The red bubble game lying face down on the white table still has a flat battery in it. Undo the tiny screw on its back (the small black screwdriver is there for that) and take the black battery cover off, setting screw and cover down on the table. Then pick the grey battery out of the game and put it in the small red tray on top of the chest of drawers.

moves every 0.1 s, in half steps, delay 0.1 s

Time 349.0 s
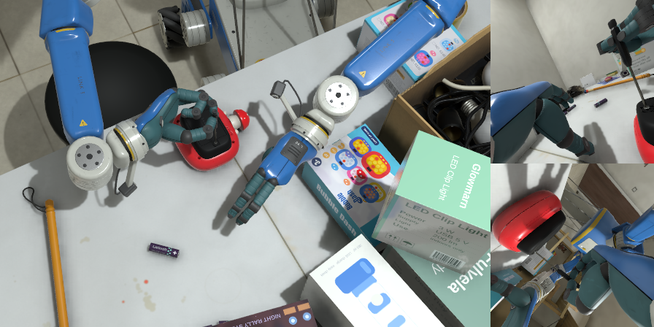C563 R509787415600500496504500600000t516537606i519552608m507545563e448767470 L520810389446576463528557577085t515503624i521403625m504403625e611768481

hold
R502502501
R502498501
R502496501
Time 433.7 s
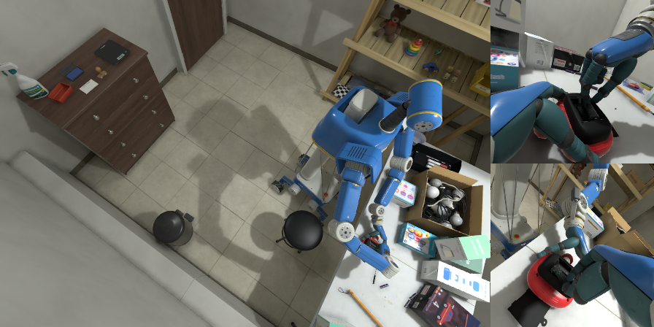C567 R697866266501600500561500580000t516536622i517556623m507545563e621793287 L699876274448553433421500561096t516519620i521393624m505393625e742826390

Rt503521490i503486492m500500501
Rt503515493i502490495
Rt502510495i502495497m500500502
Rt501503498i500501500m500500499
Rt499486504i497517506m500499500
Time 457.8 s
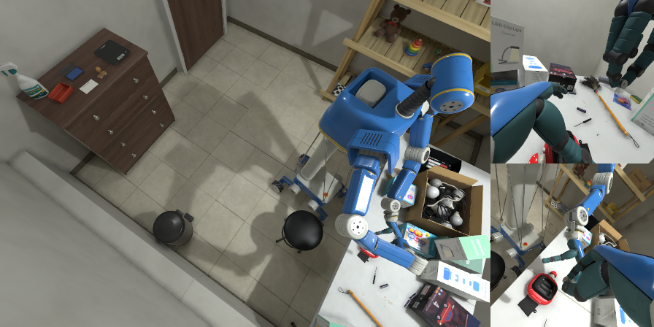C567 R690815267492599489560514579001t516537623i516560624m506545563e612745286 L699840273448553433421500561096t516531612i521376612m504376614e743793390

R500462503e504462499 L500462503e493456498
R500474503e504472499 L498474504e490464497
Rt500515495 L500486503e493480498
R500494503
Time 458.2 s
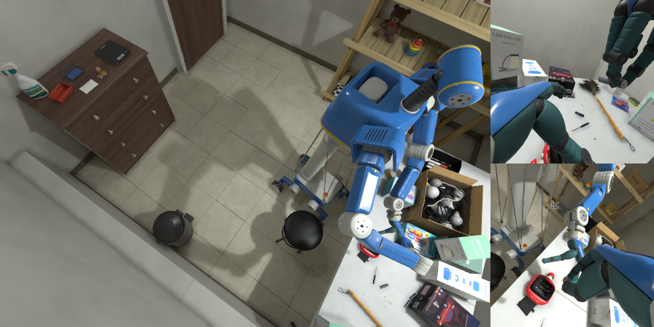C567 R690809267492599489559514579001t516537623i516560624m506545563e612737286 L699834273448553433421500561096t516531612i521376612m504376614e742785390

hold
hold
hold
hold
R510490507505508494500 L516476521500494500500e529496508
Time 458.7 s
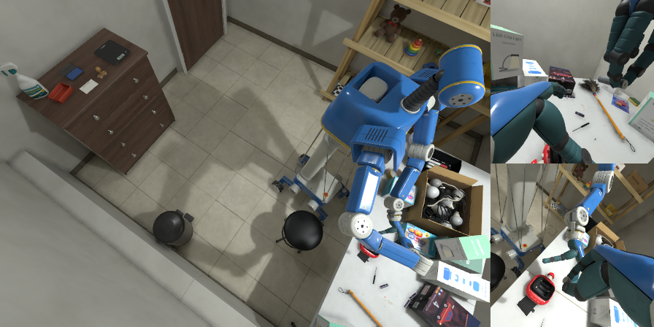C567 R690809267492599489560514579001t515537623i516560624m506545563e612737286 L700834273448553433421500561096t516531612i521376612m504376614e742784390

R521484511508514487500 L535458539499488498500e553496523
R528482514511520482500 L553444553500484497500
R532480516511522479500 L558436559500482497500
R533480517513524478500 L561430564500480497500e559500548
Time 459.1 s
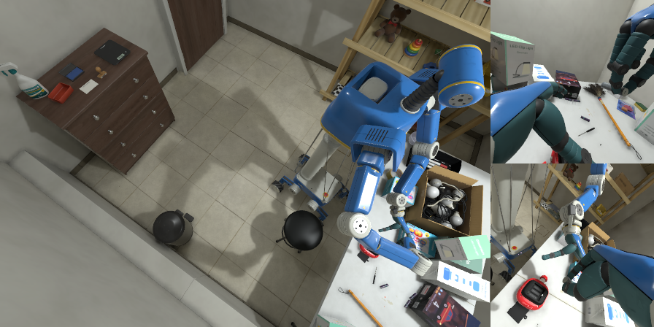C567 R694807269498600495567505574001t515537623i516560624m506545563e611737287 L706828279454554430417501555096t516531612i521376612m504376614e751784395

R533480517512524476500 L561430564500480497500e555496546
R532480516512524476500 L563432563500480497500e549494545
R532480516513524478500 L564434562500480497500e541494544
R532482516513524478500 L566438560499478496500e538494544
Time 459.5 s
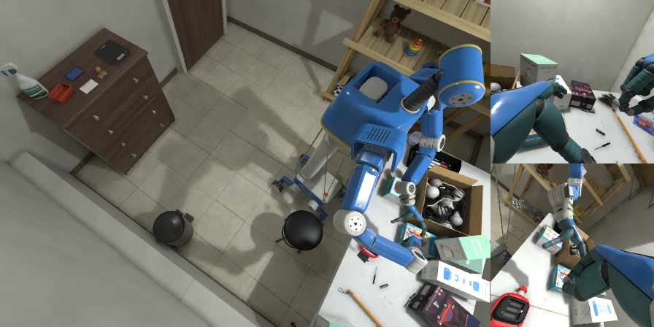C567 R701804272514599502578487562001t515537623i516560624m506545563e607739289 L719815291465555424410502543096t516531612i521376612m504376614e762783405

R533482517513524478500 L570440562499478496500e538492544
R533482517512524476500 L573448563499478496500e535492546
R533480517512524476500 L576452563500478497500e534490547
R533482517513524478500 L580458562500478497500e532488549
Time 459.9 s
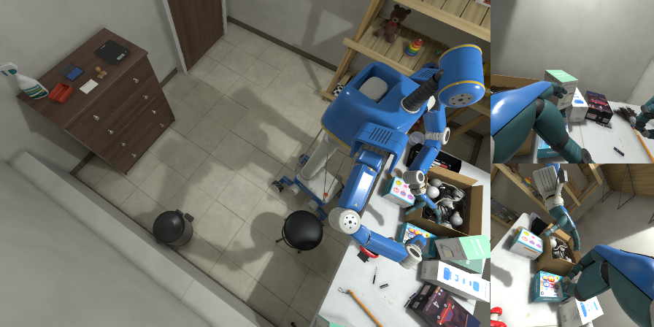C567 R709801274531595507583470546001t515537623i516560624m506545563e604743291 L734803303478556420405505529096t516531612i521376612m504376614e771782415

R533482517513524478500 L582466561500478497500e529486548
R533482517513524478500 L586472560501476494500e529486551
R533482517512524476500 L586476560501476494500e526484551
R533482517512524476500 L586480557499476496500e524482552
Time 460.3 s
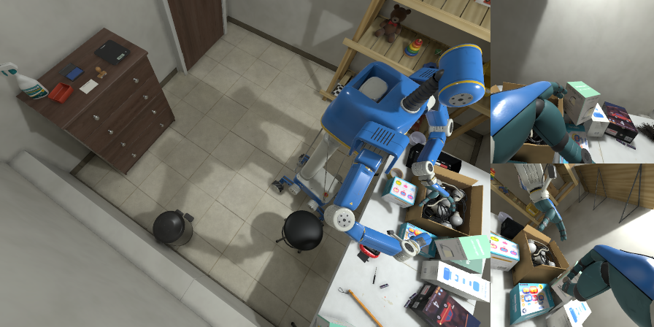C567 R716797277547588509584453528001t515537623i516560624m506545563e601748295 L751796315492557418401507514096t516531612i521376612m504376614e777779426

R533484517512524476500 L588482559500478497500e523480553
R533484520513522478500 L588482559500478497500e523478553
R533482520513522478500 L588482559500476497500e520478550
R535482519513524478500 L589480558499476496500e518476549
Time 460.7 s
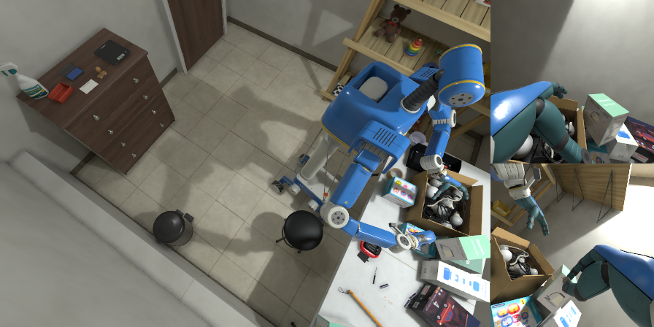C567 R724794280562578508578438510001t515537623i516560624m506545563e600757299 L770793327507557418400509498096t516531612i521376612m504376614e782775437

R533482517513524478500 L586480557501478494500e516474548
R535484519513524478500t502515494i502485494 L588482559501478494500e515472549
R533484520512524476500 L586482557500478497500e514470545
R529486518510522480500 L573484550500480497500e511474534
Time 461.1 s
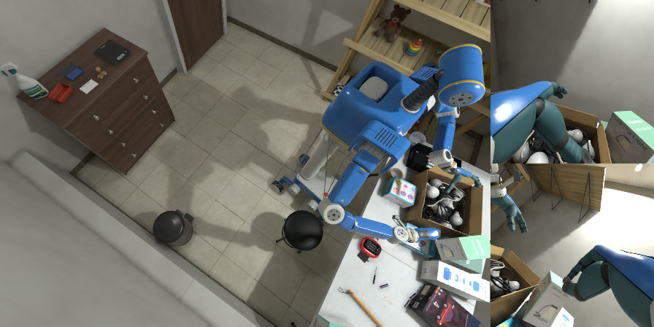C567 R731791283574567503567426491001t515537623i516560624m506545563e602767306 L788789338521557421402512482096t516531612i521376612m504376614e786770448

R522488513508516484500 L556488538500484497500e508480524
R513490508504510492500 L531492521
hold
L498496501
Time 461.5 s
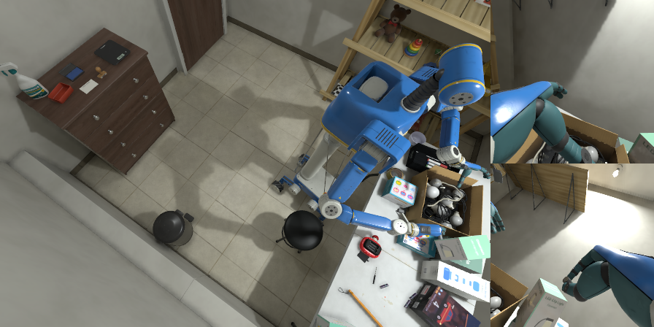C567 R737788286581558498557420479001t515537623i516560624m506545563e605777313 L801787346531557424405514472096t516531612i521376612m504376614e788765454

hold
hold
hold
hold
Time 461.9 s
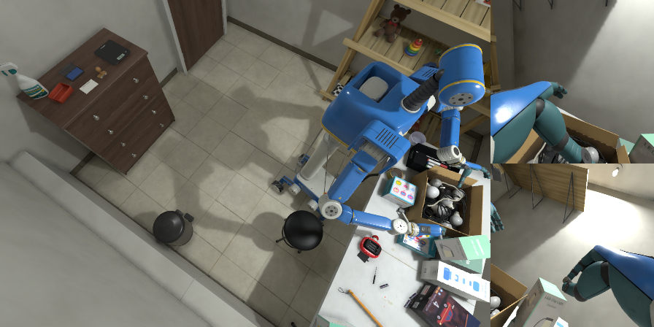C567 R736789285581558497557420479001t515537623i516560624m506545563e605777313 L801787346531557424405514472096t516531612i521376612m504376614e788765454

L497498502
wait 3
B498500500
B490500500
B479500499
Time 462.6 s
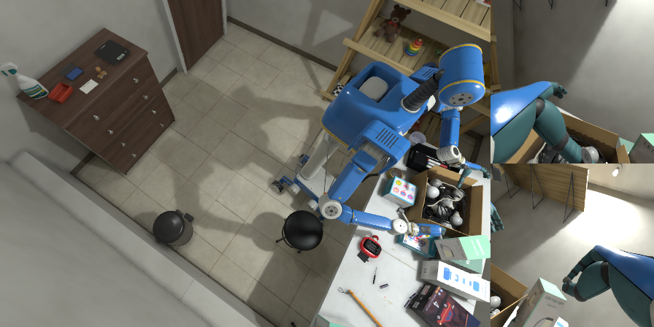C567 R736789286581559497557421479001t515537623i516560624m506545563e604777313 L800788346531557424405514472096t516531612i521376612m504376614e788765454

B468500499
B458500498
B450500498
B443499498
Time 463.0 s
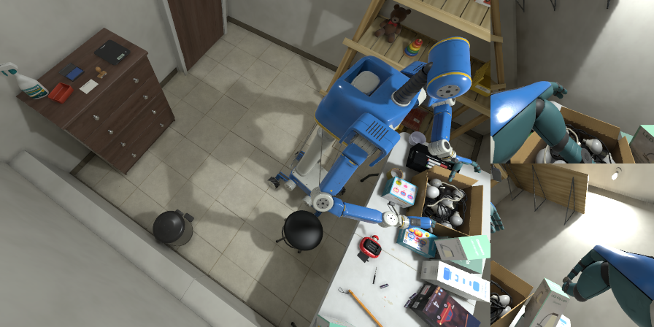C567 R725789296581559497557421478001t515537623i516560624m506545563e595777322 L790788356530557424405514472096t516531612i521376612m504376614e779765463

B439499498
B435500497
B433500497
B432500498
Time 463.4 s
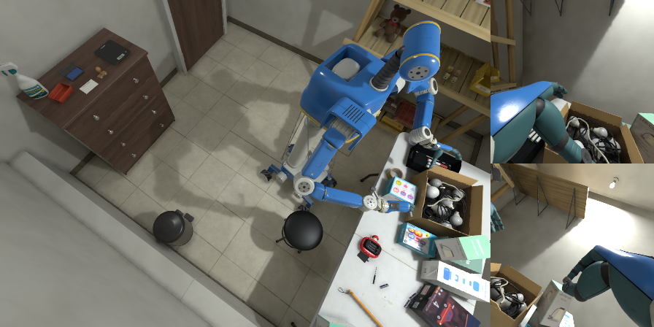C567 R705789315581559496556420478001t515537623i516560624m506545563e576777341 L770787374530557423405514473096t516531612i521376612m504376614e761765480

B436500498
B440500498
B445499498
B452499498
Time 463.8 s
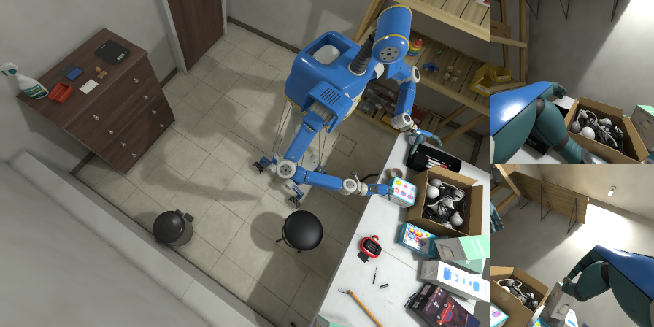C567 R684788335581558496556420478001t515537623i516560624m506545563e556777362 L750787394529557423405514474096t516531612i521376612m504376614e741765500

L502500496 B462500498
B472500499
B482500499
B492500499
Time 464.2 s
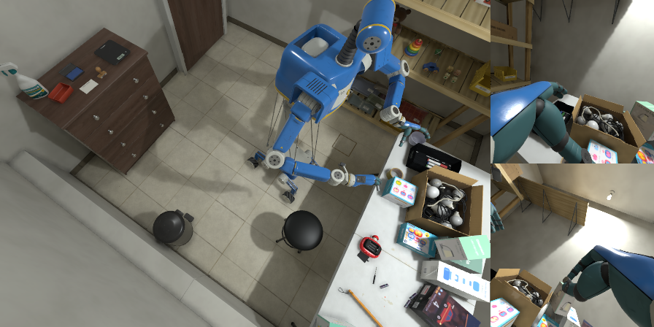C567 R673788346581558495556420478001t515537623i516560624m506545563e543777374 L738787404529557423404514474096t516531612i521376612m504376614e729765511

B498498496
B499493489
B497487481
B494482473
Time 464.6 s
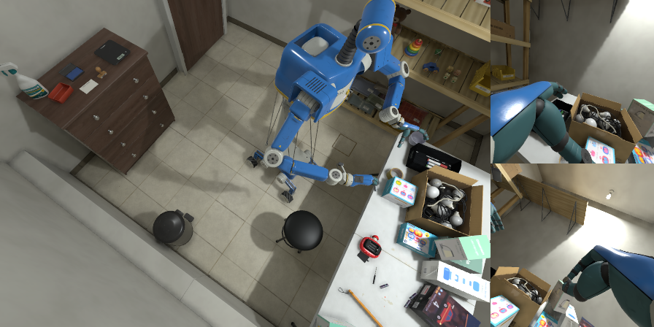C567 R670789344580559493556421476001t515537623i516560624m506545563e539777376 L736788401527557422404513476096t516531612i521376612m504376614e727765510

B492478465
B490473457
B489469451
B487466445
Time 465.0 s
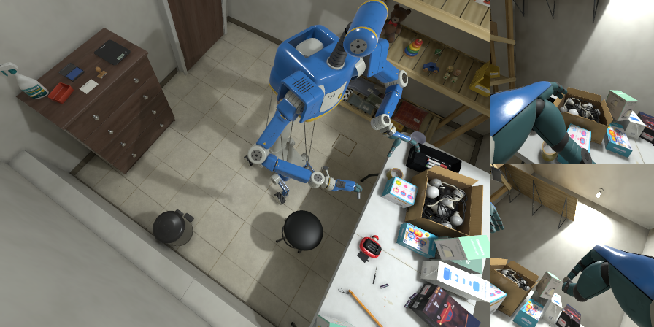C567 R643788333579559484553420470001t515537623i516560624m506545563e520777380 L716787383518557420402514488096t516531612i521376612m504376614e721766493

B485463439
B484459433
B483456429
B482454425
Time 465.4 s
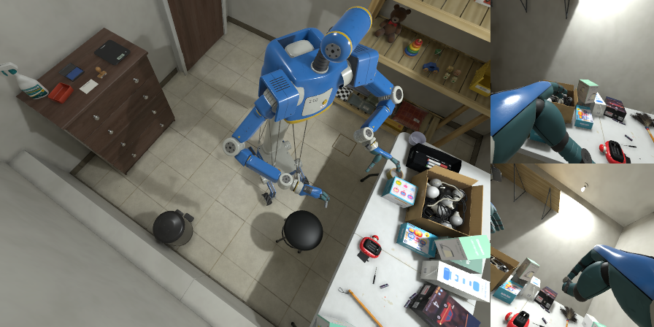C567 R599789322575559470546421461001t515537623i516560624m506545563e488777391 L680788357502557418401513506096t516531612i521376612m504376614e707765467

B481452422
B480450418
R498496504499500498500 B479449417
R496496505 B479449416
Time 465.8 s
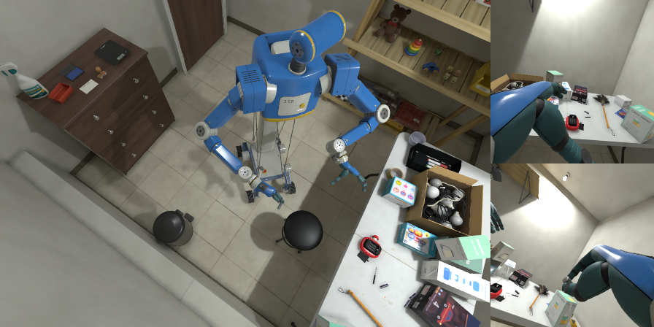C567 R541789321566559453535421451001t515537623i516560624m506545563e451777414 L628788335483557420405514530096t516531612i521376612m504376614e681765436

B479449416
B479450418
B480450419
B481452422
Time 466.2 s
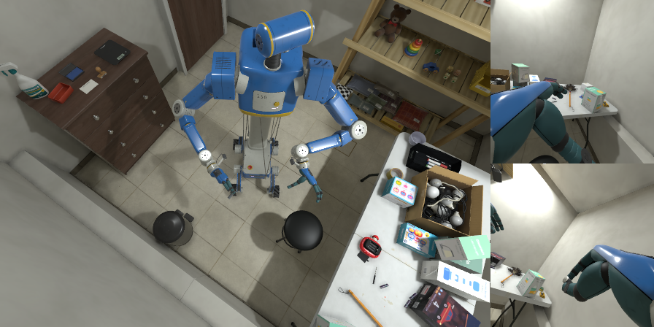C567 R482789335552558438522420444001t515537623i516560624m506545563e419777448 L569787328464557426416514552096t516531612i521376612m504376614e646765412

B482454426
B482456428
B484460434
B486463439
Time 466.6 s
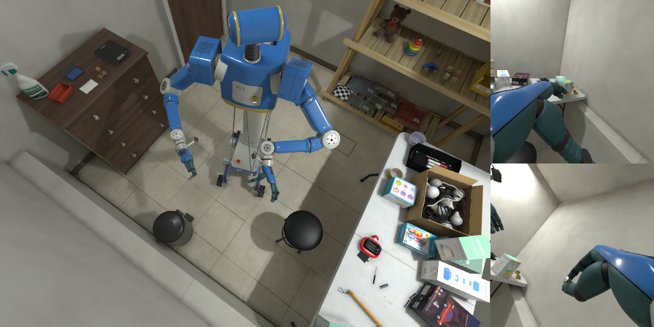C567 R434789360537558427508420440001t515537623i516560624m506545563e397777484 L517787333448557436430514570096t516531612i521376612m504376614e610765397

B487466446
B489470452
B491475459
B493480466
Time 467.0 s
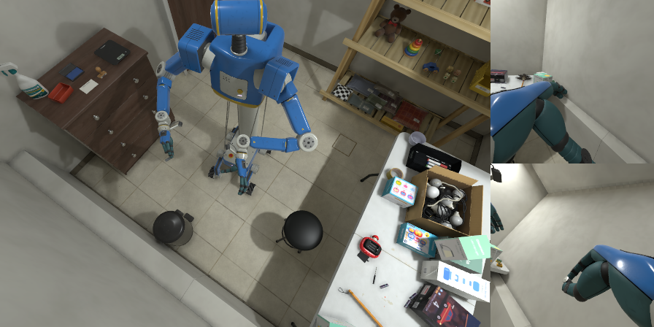C567 R404789384525558422499420440001t515537623i516560624m506545563e386777514 L482787344439557445441514580096t516531612i521376612m504376614e583765392

B494484474
B496489482
B498493490
Rt501516494i503485495 B501498495
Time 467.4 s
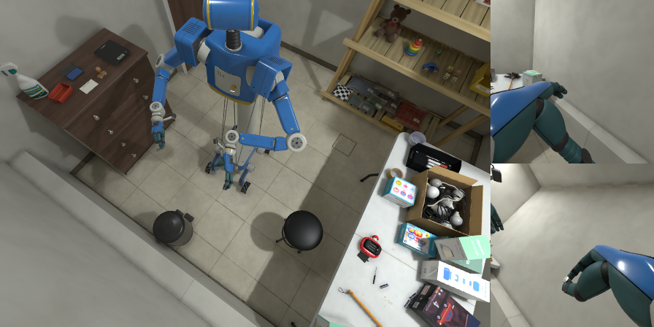C567 R392789396520558421495420440001t515537623i516560624m506545563e383777529 L467787350435557450447514584096t516531612i521376612m504376614e569765391

B505499493
B512499486
B519497478
B525496470
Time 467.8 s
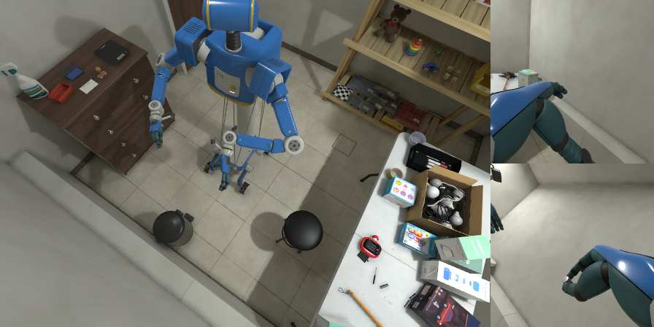C567 R388788396517558420493420440000t515537623i517560625m506545563e382777530 L462787348433556452450514586096t516531612i521376612m504376614e564765388

B531494462
B537493455
B543492448
B547491442
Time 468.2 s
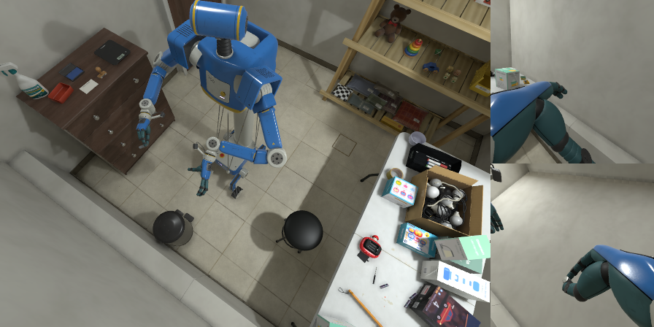C567 R366788399507558419486420442000t515537623i517560625m506545563e378778533 L434787343428557460461514591096t516531612i521376612m504376614e543765371

B551489436
B555488430
B559488426
B561487424
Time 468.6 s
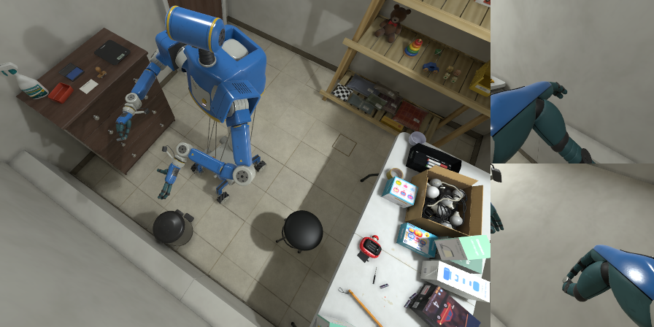C567 R334788410491558419475420445000t515537623i517560625m506545563e372777538 L389787341421557476480514597096t516531612i521376612m504376614e502765348

B564486421
B566485418
B566485417
B566485417
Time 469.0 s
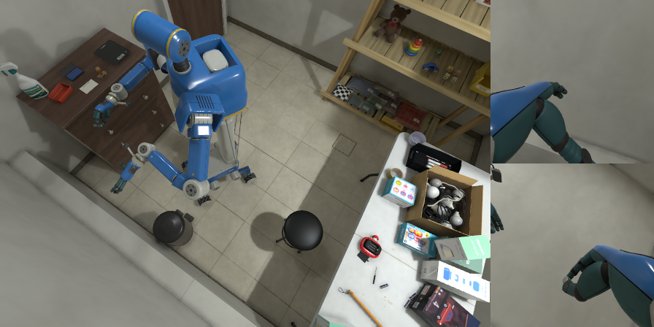C567 R297788431472558424462420453000t515537623i517560625m506545563e366778547 L334788351418557495504513599096t516531612i521376612m504376614e447765331

B567485416
B566486418
B564486420
B561487424
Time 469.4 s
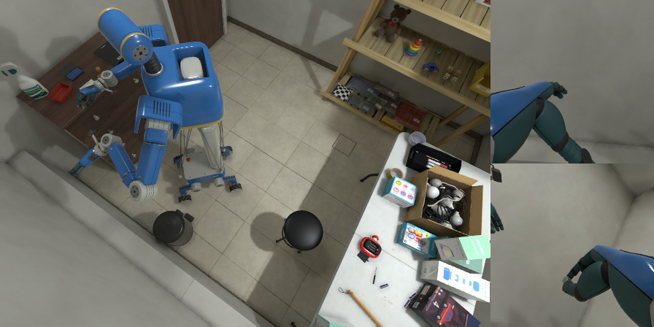C567 R266789462454558433452420464000t515537623i517560625m506545563e362777557 L282788375419557516528514595096t516531612i521376612m504376614e387765328

Rt503515494 B558487428
B556488430
B551489436
B547491442
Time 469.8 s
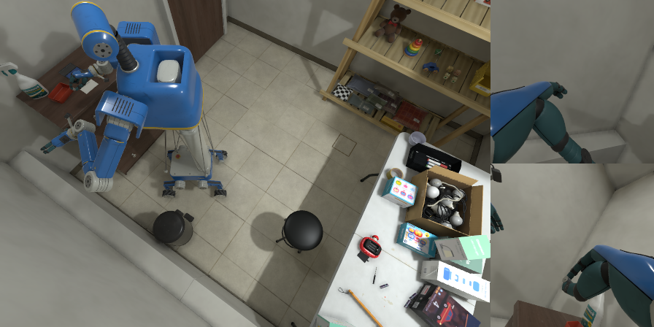C567 R246789494440558445445420475000t516537623i517560625m506545563e360777566 L243788406425557533548514587096t516531612i521376612m504376614e334765337

B542492448
B537493454
B530495462
B525496469
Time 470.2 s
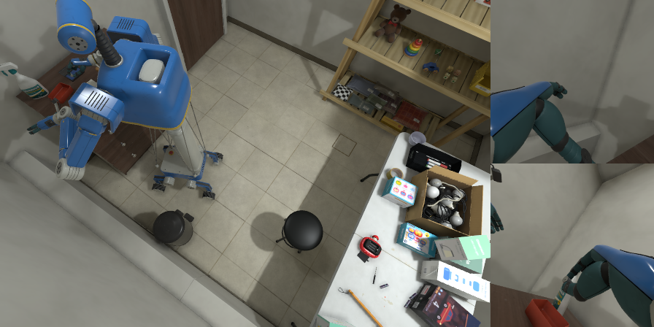C567 R237789519433558454442420484000t516538623i517561625m506545563e360777573 L220788433430557544560514578096t516531612i521376612m504376614e298765351

B518497477
B512498485
B505499493
hold
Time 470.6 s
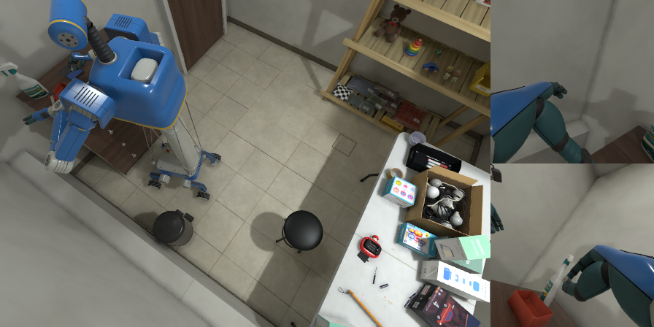C567 R234789530430558459441420488000t516538623i517561625m506545563e361777576 L212788445433557548565514575096t516531612i521376612m504376614e282765360

hold
hold
hold
hold
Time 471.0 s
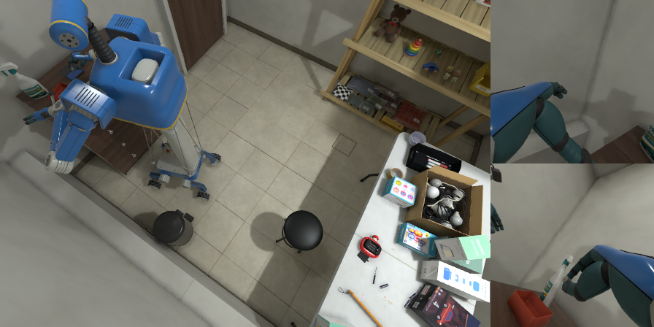C567 R235788529430558459441420488000t516538623i517561625m506545563e361777577 L213787444433557548565514575096t516531612i521376612m504376614e282765360

hold
hold
hold
R490500490508494497500
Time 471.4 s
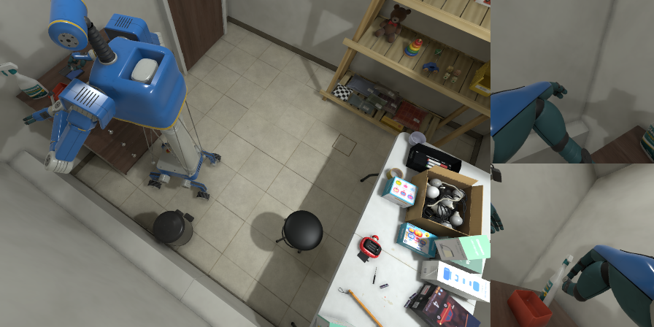C567 R235789530430558459441420488000t516538623i517561625m506545563e361778577 L213787444433557548565514575096t516531612i521376612m504376614e282765360

R477504483515486494500
R465508477523480490500
R459510473527476489500
R457510473529476488500
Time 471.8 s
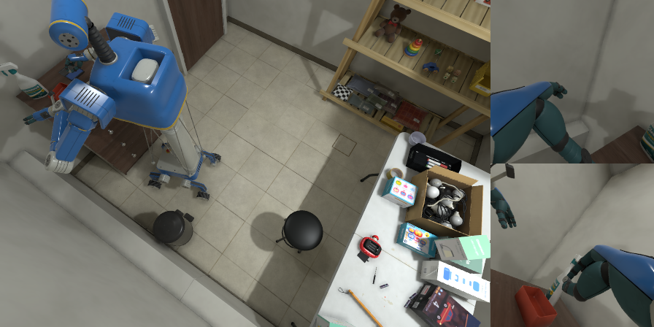C567 R230791526437566459439425473000t516538623i517561625m506545563e352770583 L213787444433557548565514575096t516531612i521376612m504376614e282765360

R458510471529476488500
R458510471529476488500
R460508470529476488500
R460508470529476488500
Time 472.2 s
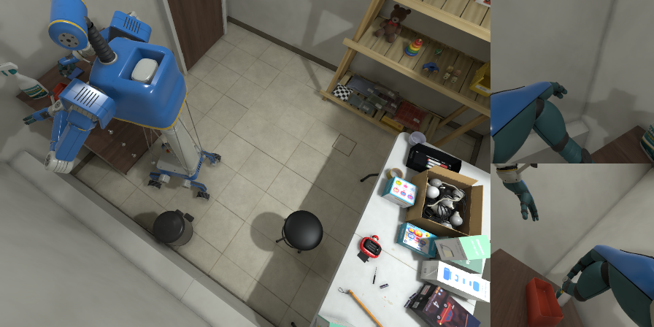C567 R221794520450578464441438449000t516538623i517561625m506545563e332754588 L213787444433557548565514575096t516531612i521376612m504376614e281765360

R458508471528476487500
R457510470528476487500e409442469
R456510468529476488500e407452457
R459512469527476489500e414466450
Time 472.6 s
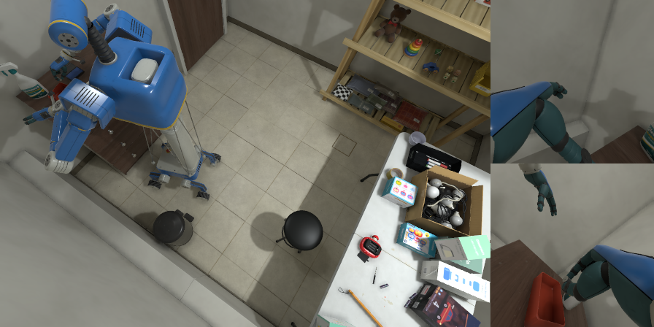C567 R212797515463589472446455429000t516538623i517561625m506545563e313741585 L213787444433557548565514575096t516531612i521376612m504376614e282765360

R460516467527476489500
R464528469527476489500
R468540471526478491500
R476544475521484491500
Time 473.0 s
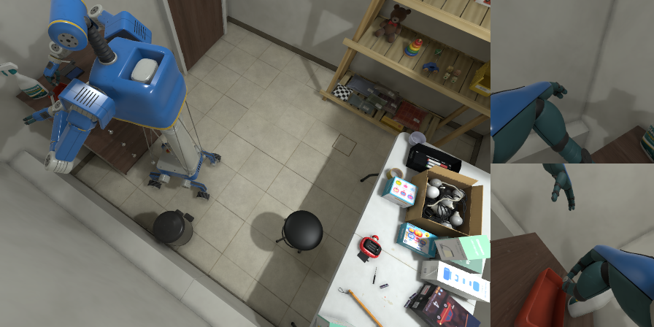C567 R204803510473595484457474414000t516538623i517561625m506545563e297736574 L213787444433557548565514575096t516531612i521376612m504376614e282765360

R483542481518488494500
R492524489510492497500
hold
hold
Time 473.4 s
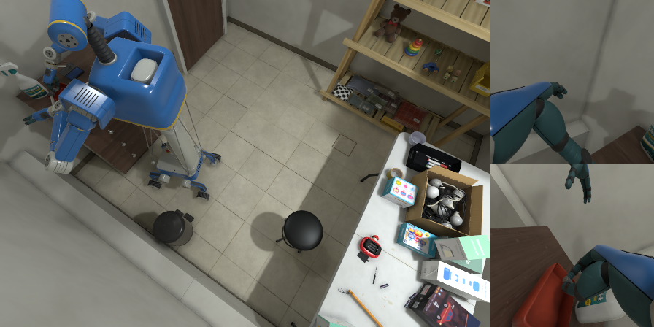C567 R201810507478597492463485408000t516538623i517561625m506545563e289739564 L213787444433557548565514575096t516531612i521376612m504376614e282765360

R504496502
hold
hold
hold
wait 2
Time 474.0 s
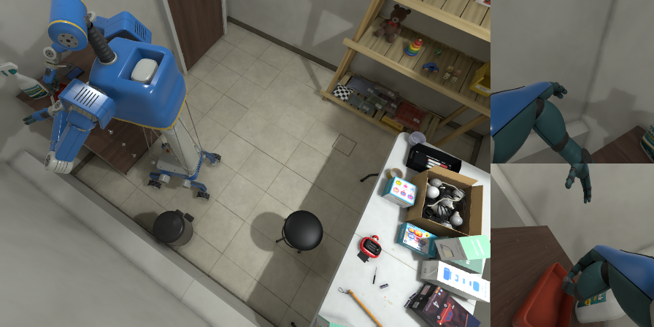C567 R201810507478597492463484408000t516538623i517561625m506545563e289739564 L213787444433557548565514575096t516531612i521376612m504376614e282765360

R504496502
hold
hold
hold
R502518503
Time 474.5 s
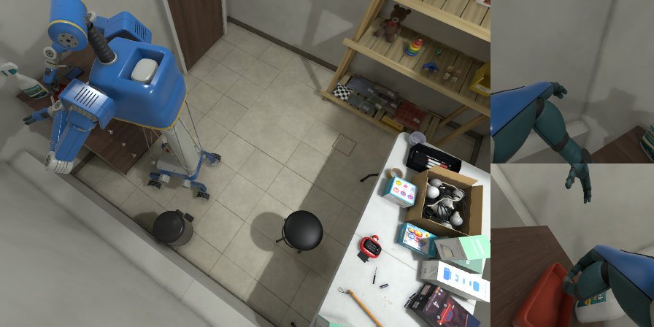C567 R201810507478597492463484408000t516538623i517561625m506545563e289739564 L213787444433557548565514575096t516531612i521376612m504376614e282765360

R502540503
R502552503e496534478
R501546502
R503534500t503514495i502484494
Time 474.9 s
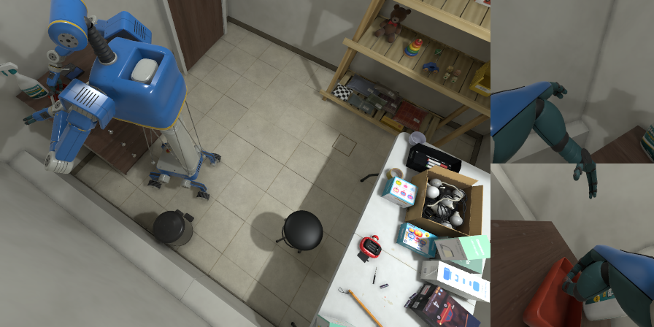C567 R201818507478597492463484408000t516538623i517561625m506545563e289743562 L213787444433557548565514575096t516531612i521376612m504376614e282765360

R504522502
R503514500
R503510500
R503506500
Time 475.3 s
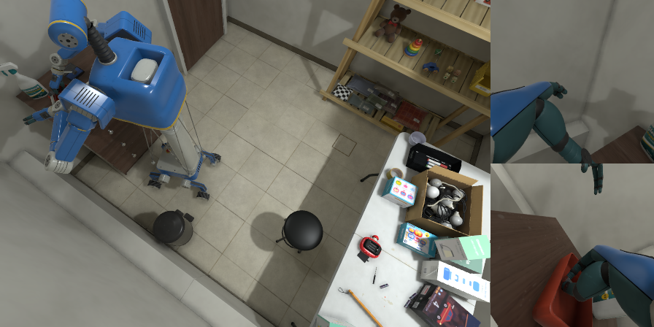C567 R201824507478597492463484408000t517537623i517560625m506545563e289747559 L213787444433557548565514575096t516531612i521376612m504376614e282765360

hold
hold
R503498500t501511496i501488495
Rt500504499i500496499
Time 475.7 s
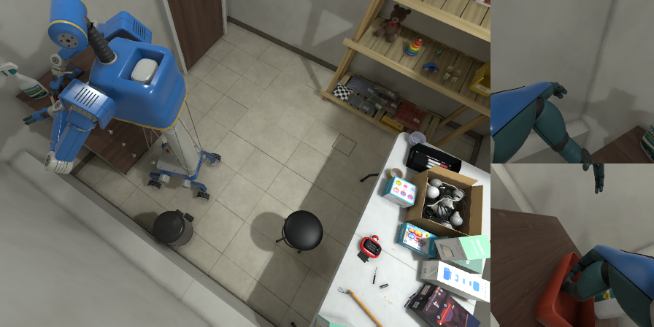C567 R201824508478597492463484408001t517537623i517560625m506545563e289748559 L213787444433557548565514575096t516531612i521376612m504376614e282765360

Rt500499500i500501500
R503498500t500497500i500503500
Rt500497500i500503500
hold
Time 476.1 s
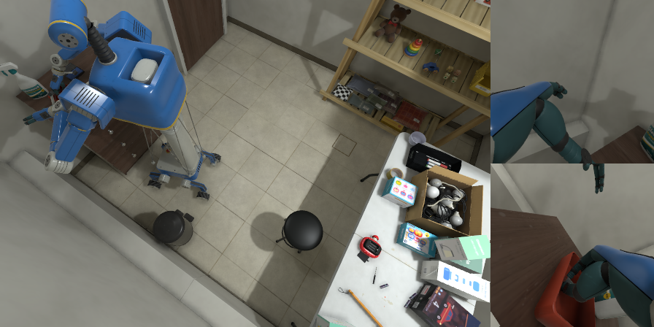C567 R201825507478597492463484408004t517535623i517563625m506545563e289748559 L213787444433557548565514575096t516531612i521376612m504376614e282765360

Rt500498500i501500500
Rt500498500i500499500
R503486500i500499500
R503464500t501498500
R503444500t500497501i500501500m500499503
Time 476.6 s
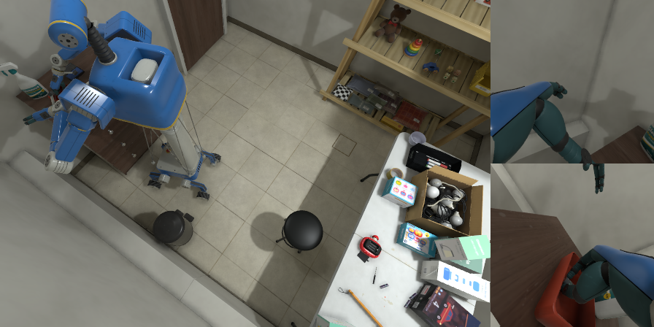C567 R201824507478597492463484408006t517533623i517563625m506545563e289748559 L213787444433557548565514575096t516531612i521376612m504376614e282765360

R504436502t499496501i499502500m500500506
R510434503497502500500t499485501i499513500m500500506e504458525
R520438507492502499500t499474501i499525501m500500506e513462533
R538440514482506499500t499477500i499522500m500499505e534478552
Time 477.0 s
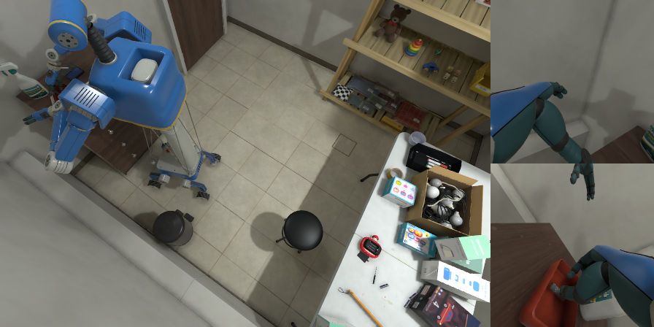C567 R201813508478597492463484409014t516527624i516567625m506545568e290740564 L213787444433557548565514575096t516531612i521376612m504376614e282765360

R561444521472510499500m500499504
R576444528465512497500
R582448528463512498500
R574452524466512498500m500500501
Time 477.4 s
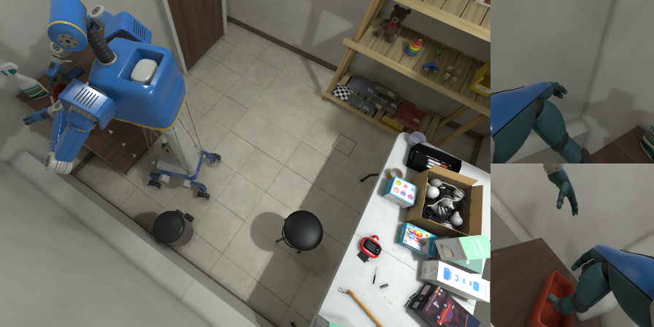C567 R212801510478595477457469415046t515505624i515589625m506544573e301738577 L213787444433557548565514575096t516531612i521376612m504376614e282765360

R560462520472510499500
R538472511480506497500
R518486504
R503496498497500500500
